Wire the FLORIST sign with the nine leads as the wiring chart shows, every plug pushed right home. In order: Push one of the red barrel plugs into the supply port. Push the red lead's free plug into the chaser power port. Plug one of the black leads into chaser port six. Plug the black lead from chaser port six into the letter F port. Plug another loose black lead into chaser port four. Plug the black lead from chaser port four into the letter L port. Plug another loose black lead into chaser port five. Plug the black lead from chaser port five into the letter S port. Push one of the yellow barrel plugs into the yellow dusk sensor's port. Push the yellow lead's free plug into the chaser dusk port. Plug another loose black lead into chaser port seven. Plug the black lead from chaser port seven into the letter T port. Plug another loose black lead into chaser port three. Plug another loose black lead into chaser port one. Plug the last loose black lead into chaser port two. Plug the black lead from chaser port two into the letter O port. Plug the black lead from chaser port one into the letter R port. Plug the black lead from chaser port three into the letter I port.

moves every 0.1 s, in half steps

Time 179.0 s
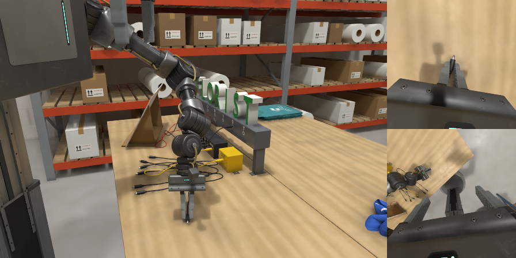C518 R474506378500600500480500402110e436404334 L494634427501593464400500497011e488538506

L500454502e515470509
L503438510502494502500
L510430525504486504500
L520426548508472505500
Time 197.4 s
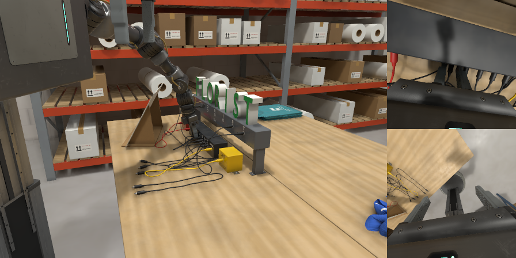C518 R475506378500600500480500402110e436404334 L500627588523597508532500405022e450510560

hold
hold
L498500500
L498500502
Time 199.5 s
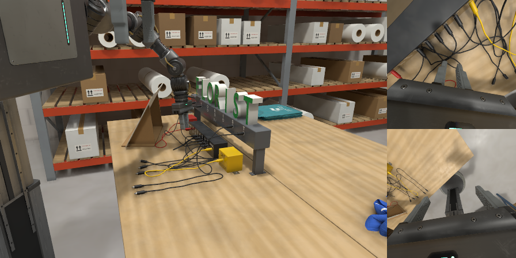C518 R474506378500600500480500402110e436404334 L487609567510599489442497419022e439493567

L472494456494586503500
L465500459494586505500
L459504464493586507500
L454508468493586507500
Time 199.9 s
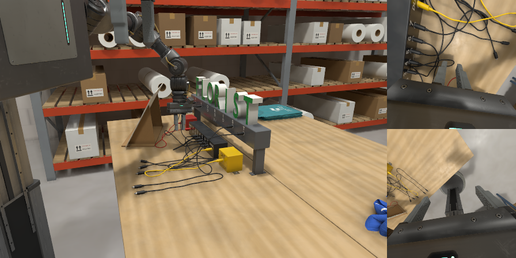C518 R474506378500600500480500402110e436404334 L480608559498598483407492465022e440493567

L450510472491586509500
L448510474489586509500
L448510472487586509500
L447512467485586507500
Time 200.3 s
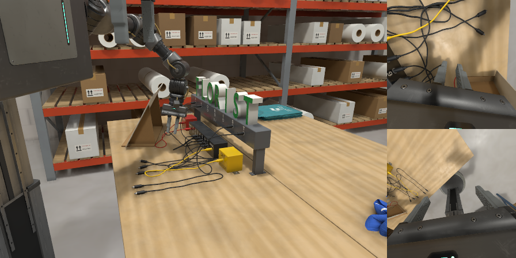C518 R474506378500600500480500402110e436404334 L470610553481597482404486524022e443496566

L445514461484584505500e519510494
L441516457484584503500
L440516447486584501500
L433520440486582499500
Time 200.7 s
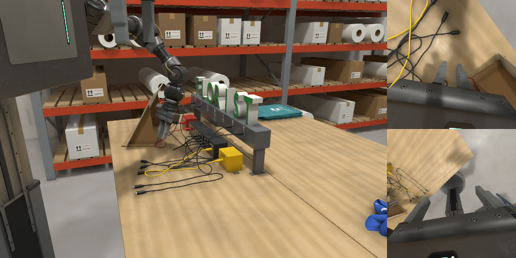C518 R474506378500600500480500402110e436404334 L461613546471595485428488568022e446498565

L435522438486578499500
L437524441486574499500
L446528449488564499500
L459528460492548501500
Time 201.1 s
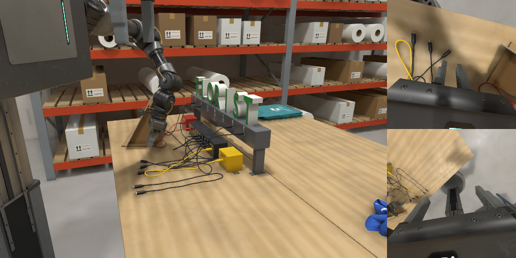C518 R474506378500600500480500402110e436404334 L447619533466594495478497597022e448503563

L474526474494530501500
L487522487496516502500
L494512496
hold
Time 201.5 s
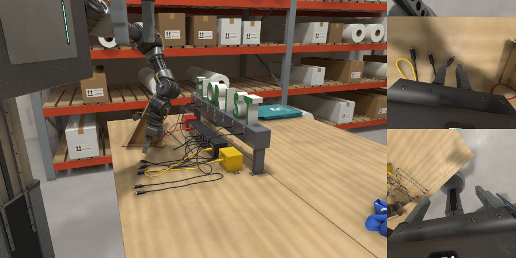C518 R475506378500600500480500402110e436404334 L443623530464593497493500600022e450507561

hold
L500500500
hold
L500498494502494498500
L501496484502486496500
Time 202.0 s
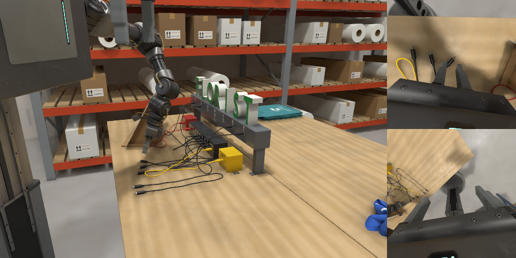C518 R475506378500600500480500402110e436404334 L443623529465594497490500599022e450507561

L500492470503474492500
L500490454505460488500
L500492446505450486500
L500498446503450486500
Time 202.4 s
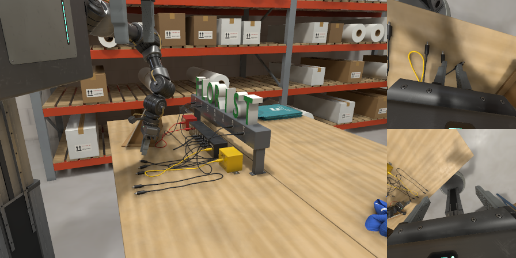C518 R474506378500600500480500402110e436404334 L444622520474596491463498593022e448506562

L502504456501460490500
L500510472500474494500
L501510486500486496500
L500506496
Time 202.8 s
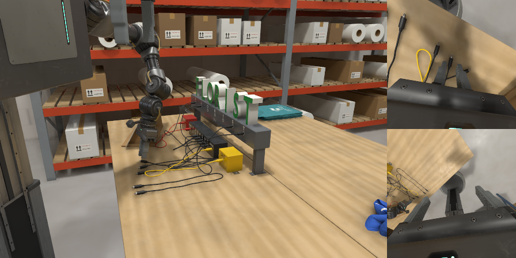C518 R475506378500600500480500402110e436404334 L444623515480597488448500586022e447508562

hold
hold
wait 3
L502500500
hold
